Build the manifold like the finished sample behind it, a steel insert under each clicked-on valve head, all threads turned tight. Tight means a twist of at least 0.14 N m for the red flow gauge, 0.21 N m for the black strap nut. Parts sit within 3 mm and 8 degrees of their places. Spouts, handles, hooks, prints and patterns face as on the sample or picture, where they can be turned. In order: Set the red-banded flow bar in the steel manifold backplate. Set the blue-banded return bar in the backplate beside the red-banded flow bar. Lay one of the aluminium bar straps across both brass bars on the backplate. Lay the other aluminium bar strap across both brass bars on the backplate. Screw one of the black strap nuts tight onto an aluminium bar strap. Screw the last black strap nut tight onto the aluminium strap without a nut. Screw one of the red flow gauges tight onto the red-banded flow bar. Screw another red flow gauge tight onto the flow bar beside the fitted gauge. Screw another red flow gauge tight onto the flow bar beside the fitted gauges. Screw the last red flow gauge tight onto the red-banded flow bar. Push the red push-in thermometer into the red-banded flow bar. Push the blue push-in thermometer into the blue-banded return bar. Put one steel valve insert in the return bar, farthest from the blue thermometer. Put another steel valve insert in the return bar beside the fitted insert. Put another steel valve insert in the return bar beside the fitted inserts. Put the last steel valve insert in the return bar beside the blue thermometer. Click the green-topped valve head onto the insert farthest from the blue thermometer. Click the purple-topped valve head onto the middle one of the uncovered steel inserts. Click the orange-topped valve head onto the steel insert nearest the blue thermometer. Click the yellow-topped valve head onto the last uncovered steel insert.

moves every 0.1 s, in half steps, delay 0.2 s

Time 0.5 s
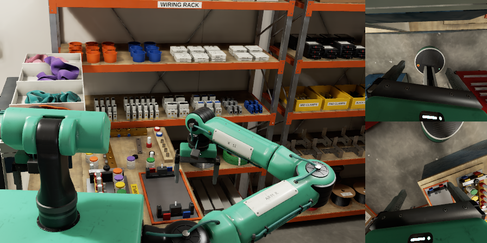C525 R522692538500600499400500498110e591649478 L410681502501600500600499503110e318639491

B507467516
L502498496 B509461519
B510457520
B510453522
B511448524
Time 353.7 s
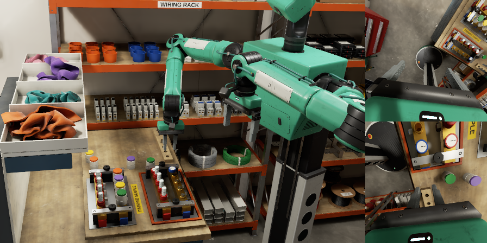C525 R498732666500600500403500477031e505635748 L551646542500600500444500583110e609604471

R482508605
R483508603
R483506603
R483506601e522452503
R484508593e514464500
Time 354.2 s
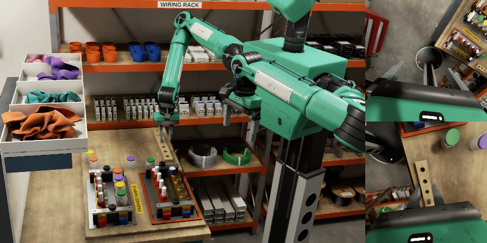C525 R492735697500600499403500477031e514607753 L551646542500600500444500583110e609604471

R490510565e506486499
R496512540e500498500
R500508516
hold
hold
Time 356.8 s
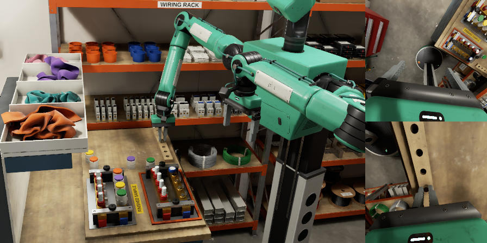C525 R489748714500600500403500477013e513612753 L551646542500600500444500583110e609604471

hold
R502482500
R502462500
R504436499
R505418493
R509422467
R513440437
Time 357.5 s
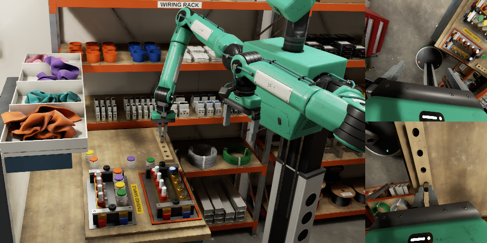C525 R489739714500600500403500477013e516601753 L551646542500600500444500583110e609604471

R519462414
R521480402
R522490394
R522490392
R524488392
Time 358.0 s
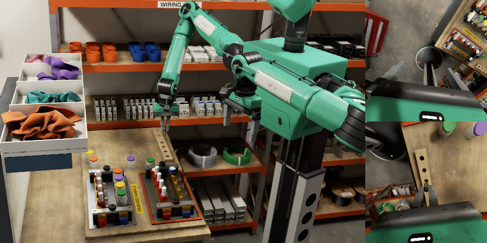C525 R493727694500600500403500477013e515606753 L551646542500600500444500583110e609604471

R524488392
R522488392
R522488392
R522490392
R522494394
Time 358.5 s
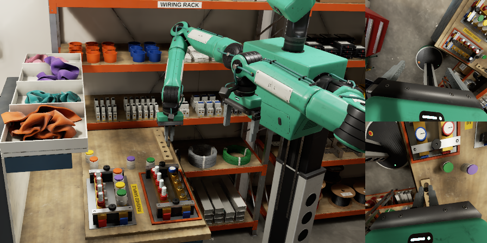C525 R498725665500600500403500478013e505635748 L551646542500600500444500583110e609603471

R522498392e456626415
R522500392
R521504404
R518512420500500502500
R514522449
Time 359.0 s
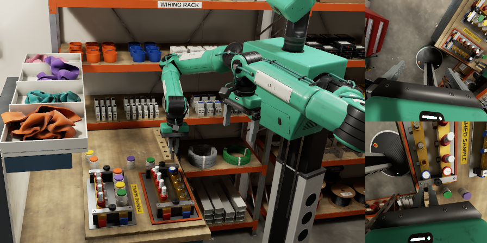C525 R503724636501600500403500478013e495667726 L551646542500600500444500583110e609603471

R508530477
R505520495
hold
hold
hold
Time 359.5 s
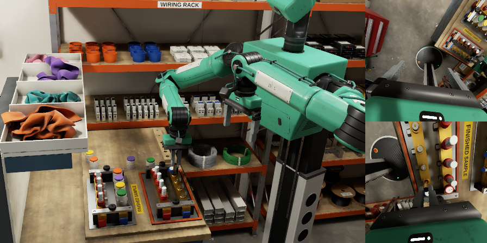C525 R505730627500600500403500478013e494674719 L551646542500600500444500583110e609603471

hold
hold
R500498502
hold
R502498502
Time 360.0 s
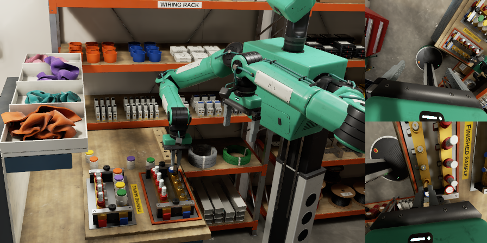C525 R505730627500600500403500477013e494674719 L551646542500600500444500583110e609603471

hold
hold
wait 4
R502508498500500498500
R501518496503500496500
R501520496
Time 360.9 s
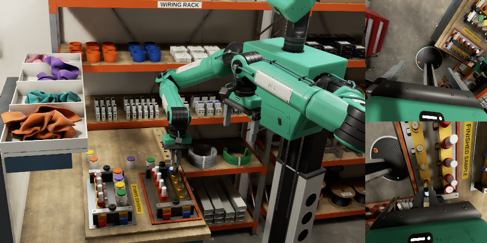C525 R505731627500600500403500478013e494674719 L551646542500600500444500583110e609603471

R502518498500500500500
R504514501
R502510500
hold
hold
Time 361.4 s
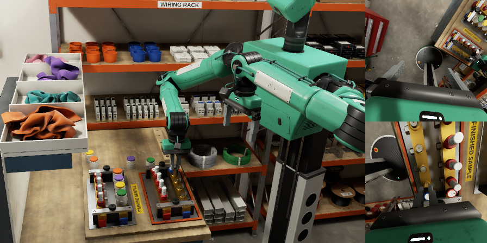C525 R505735627501600501403501477013e495676718 L551646542500600500444500583110e609603471

hold
R502510500
R502518500
R502522500
R502524500
R502524500
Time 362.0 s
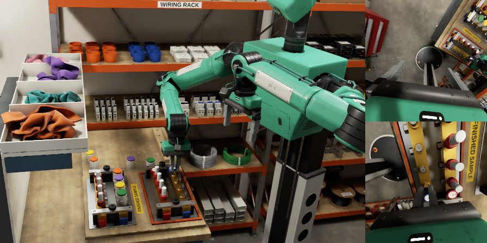C525 R505738627501600501403501477013e495677718 L551646542500600500444500583110e609603471

R502526500
R502524500
R502522500
hold
hold
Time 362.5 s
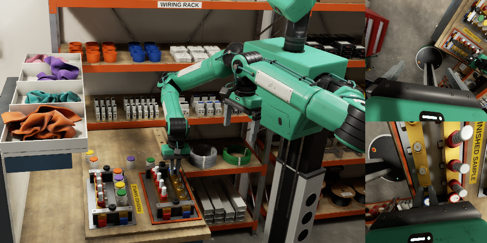C525 R505741627501600501403501477013e496678718 L551646542500600500444500583110e609603471

R502518500
hold
hold
R502508502
R502500502500500500511
hold
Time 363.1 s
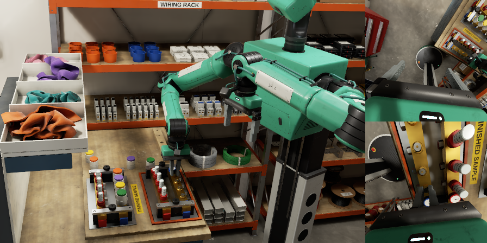C525 R505742627501600501403501477013e496678718 L551646542500600500444500583110e609604471

hold
hold
R502494500
R502480500
R500464502500500500530
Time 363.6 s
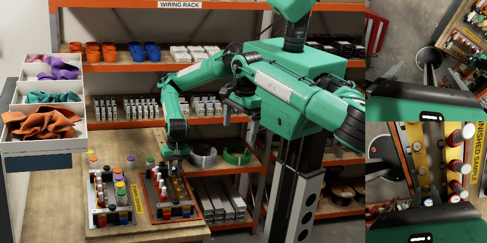C525 R505742627501600501403501477024e496678718 L551646542500600500444500583110e609603471

R492454511500500502500
R485452522
R470466538
R457484554
R445496567
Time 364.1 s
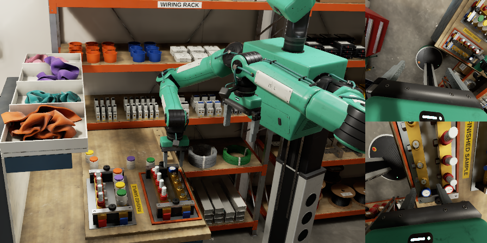C525 R502732630500600500403500477054e495673721 L551646542500600500444500583110e609603471

R442500574
R442502574
R442506574
R445516569
R453524560
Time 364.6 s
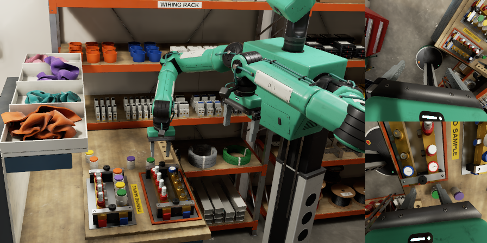C525 R485732650500600500403501477054e499653739 L551646542500600500444500583110e609603471

R468526540
R483522522
R497514508
R502504502
hold
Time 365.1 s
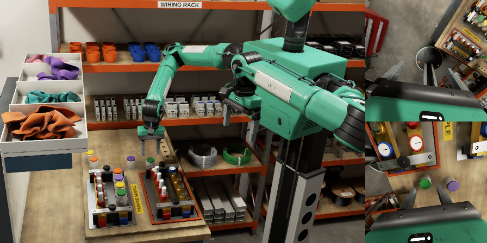C525 R477738660501600500403501477054e501648742 L551646542500600500444500583110e609603471

hold
R504510499
R507526497
R507538497
R506544499
R504536501
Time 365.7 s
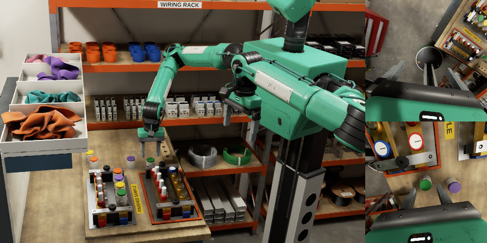C525 R478741660500600500403500477054e501650742 L551646542500600500444500583110e609603471

R502522500
R502508500500500502500
hold
hold
R502498498500500500460
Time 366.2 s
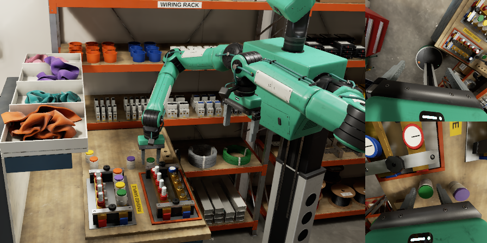C525 R478749660500600500403500477054e501654740 L551646542500600500444500583110e609603471

R502498498500500500460
R502498500500500500460
R502498500500500500490
R502498500500500500490
R504498501500500500490
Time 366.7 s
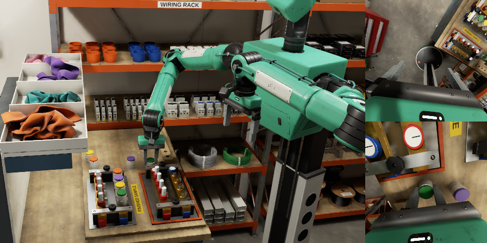C525 R478749660500600500403500477036e501654740 L551646542500600500444500583110e609603471

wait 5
R502478500
R502452498
R503422496
R507404493
R518410474
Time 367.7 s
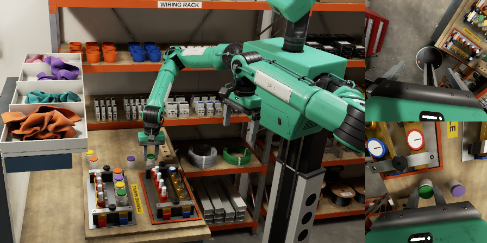C525 R478743659500600500403500477036e501652741 L551646542500600500444500583110e609603471

R528426452
R537440429
R545452416e466556446
R550462408
R551470405
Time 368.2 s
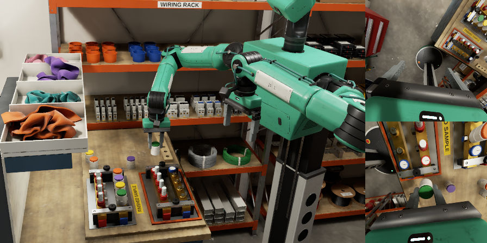C525 R486721645500600500403500477036e497653736 L551646542500600500444500583110e609603471

R553482403
R553492403
R553498403
R553504403
R553512403
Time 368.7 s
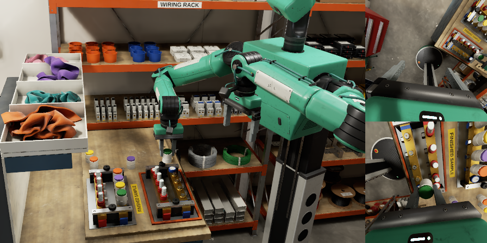C525 R497717622500600501403500477036e489669716 L551646542500600500444500583110e609603471

R551518405
R550526408498500500500e488526395
R544530420e489514409
R530532448e503514442
R516532474
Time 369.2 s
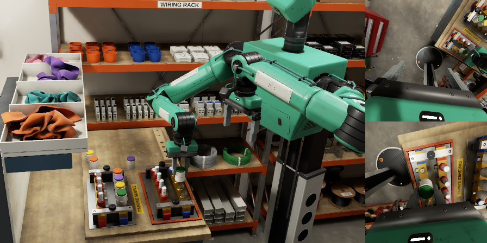C525 R511723596500600501403500477036e486684686 L551646542500600500444500583110e609603471

R507522493
hold
hold
hold
hold
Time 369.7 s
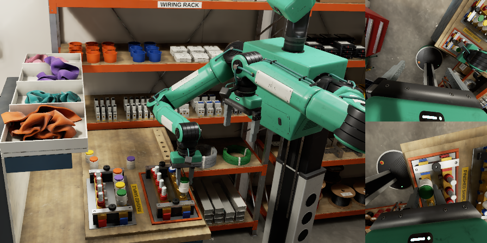C525 R514729590500600500403500477036e487686678 L551646542500600500444500583110e609603471

hold
hold
R500508502502500500500
R498520500
R500526500502500500500
R502524500
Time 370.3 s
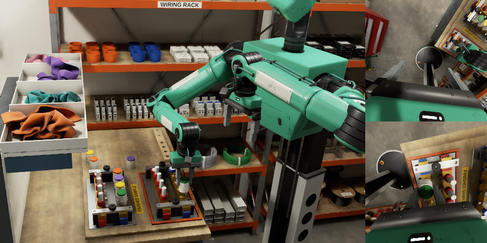C525 R513730590500600501403500477036e487687678 L551646542500600500444500583110e609603471

R500518500
R500512500
hold
hold
hold
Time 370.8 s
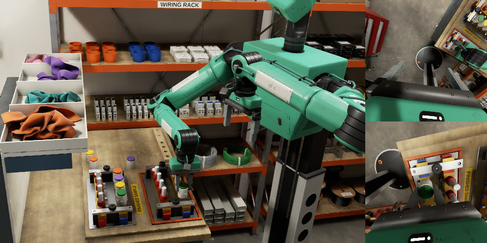C525 R513735590500600502403500477036e488688678 L551646542500600500444500583110e609603471

hold
R502500502
R504500503
hold
R506500503
R505500505
R504500503
R504500503
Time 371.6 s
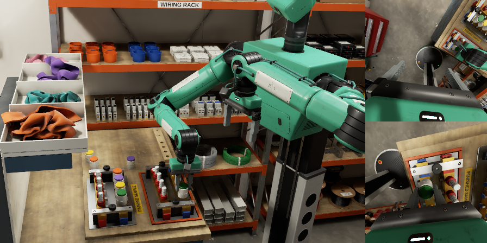C525 R513735590500600502403500477036e488688678 L551646542500600500444500583110e609603471

R502502502
hold
hold
R502498500
hold
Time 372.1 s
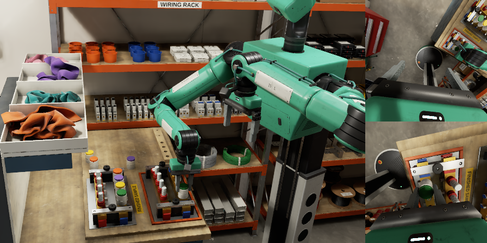C525 R513736590500600502403500477036e489688679 L551646542500600500444500583110e609603471

hold
R502504502
R502512502
R502516502
R502518500
R502526500
R502530500
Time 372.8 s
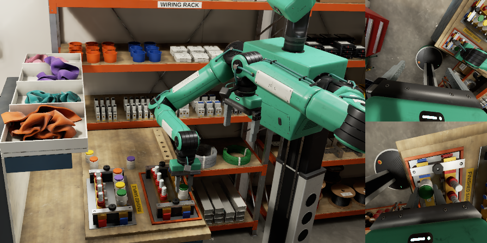C525 R513737590500600501403500477036e489688679 L551646542500600500444500583110e609603471

hold
hold
R502520502
R502512502
R502504502
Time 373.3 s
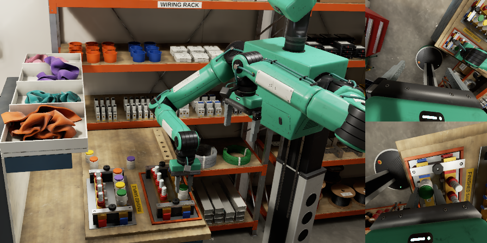C525 R513737590500600501403500477036e489688679 L551646542500600500444500583110e609604471

R502496500
hold
R502494500
hold
hold
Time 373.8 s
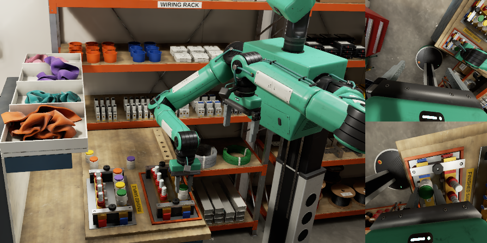C525 R513737590500600501403500477036e489688679 L551646542500600500444500583110e609603471

R502496500500500500510
hold
hold
R502498502
R500490502
R500472502
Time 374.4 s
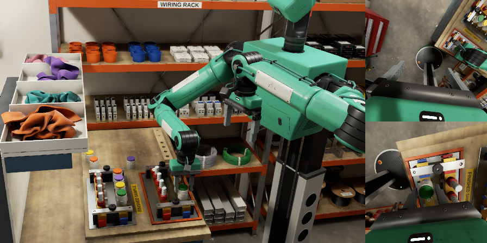C525 R513736590500600501403500477046e489688679 L551646542500600500444500583110e609603471

R497454508
R491438517498500500500
R477448533498500502508
R460470553
R445490569
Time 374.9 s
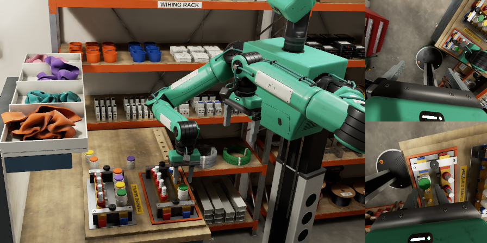C525 R511725594500600500403500477050e485683682 L551646542500600501444499583110e609603471

R440496578
R437498582
R437500582
R437500580
R437500580
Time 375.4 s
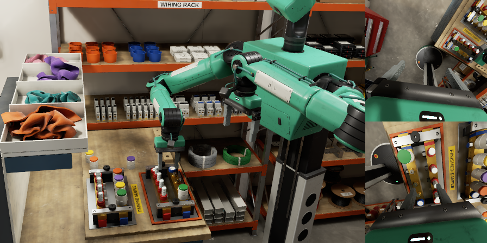C525 R494724614500600500403499477054e485672706 L551646542500600500444500583110e609603471

R437502580
R437508580
R438514578
R440520576
R440528576
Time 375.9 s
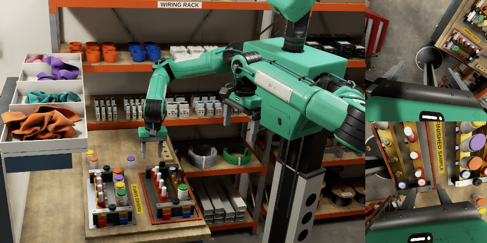C525 R477726635500600500403500477054e490658726 L551646542500600500444500583110e609603471

R442530574
R440530574
R445530571
R455526560
R472522538
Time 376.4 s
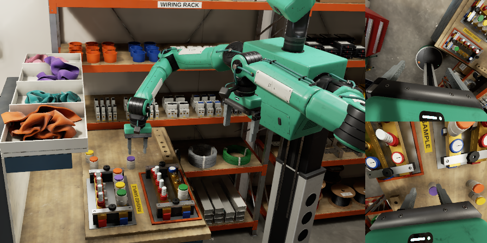C525 R462733653500600500403500477054e495651735 L551646542500600500444500583110e609603471

R487514518
R497506506
hold
hold
hold
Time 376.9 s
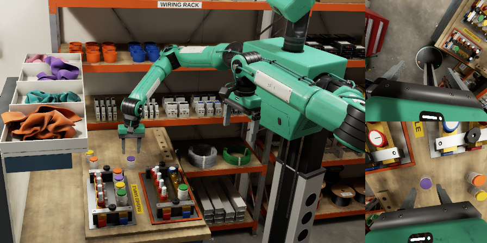C525 R456738661500600500403500477054e497649738 L551646542500600500444500583110e609603471

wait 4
R505512497
R505528497
R502540498
R502544498
R502536500
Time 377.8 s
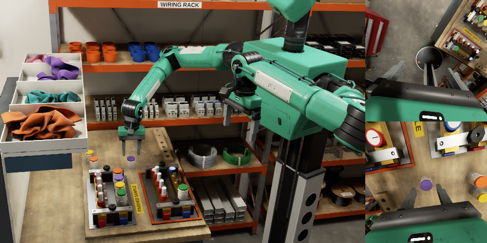C525 R457742660500600500403500477054e496652736 L551646542500600500444500583110e609603471

R504522501
R502508500
hold
R502498498
R502498498500500500460
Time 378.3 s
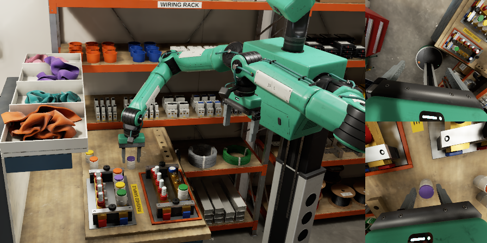C525 R457749660500600500403500477054e496655735 L551646542500600500444500583110e609603471

R502498500500500500460
R502496500500500500460
R504496501500500500490
R502496500500500500490
R502498500500500500490
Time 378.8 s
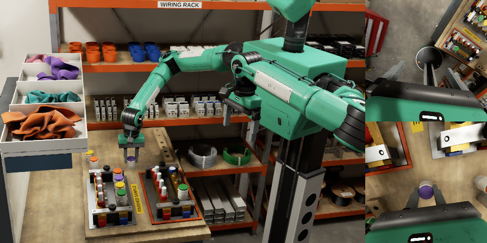C525 R456749660500600500403500477036e496655735 L551646542500600500444500583110e609603471

hold
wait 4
R504476499
R504452499
R507422497
R513404492
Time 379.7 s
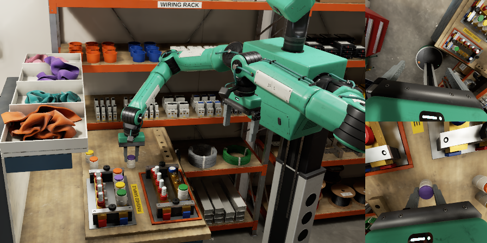C525 R456745660500600500403500477036e496653736 L551646542500600500444500583110e609603471

R534410473
R558430452
R572448436
R577460433
R581464431
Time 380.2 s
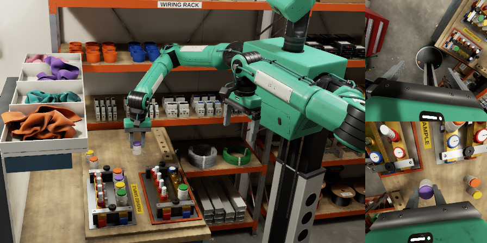C525 R467725651500600500403500477036e496648737 L551646542500600500444500583110e609603471

R583466430
R583474430
R586482428e471552435
R584496428e473556425
R584508428
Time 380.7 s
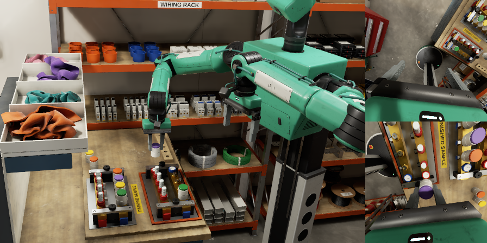C525 R486718634500600500403500477036e491657728 L551646542500600500444500583110e609603471

R579526433
R572540440
R551544459
R525538480
R511522496
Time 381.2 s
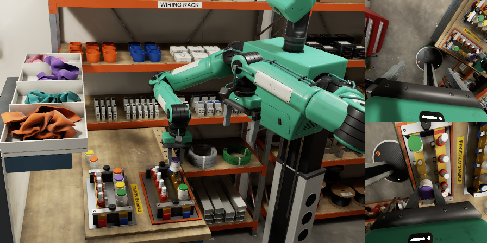C525 R506724616500600500403500477036e487673708 L551646542500600500444500583110e609603471

hold
hold
hold
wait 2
R500498500
R500498502
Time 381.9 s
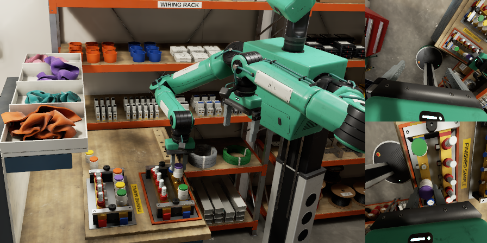C525 R508728615500600500403500477036e488677705 L551646542500600500444500583110e609603471

hold
hold
R502498500
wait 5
R502510500
R500522498
R500528498
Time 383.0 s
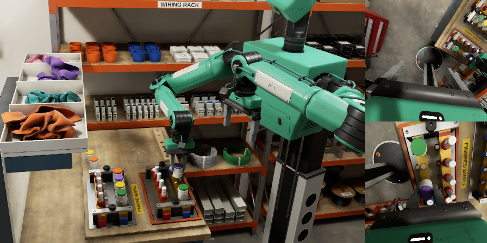C525 R508728615500600500403500477036e488678705 L551646542500600500444500583110e609603471

R502526500
R504520501
R502514500500500500500
hold
hold
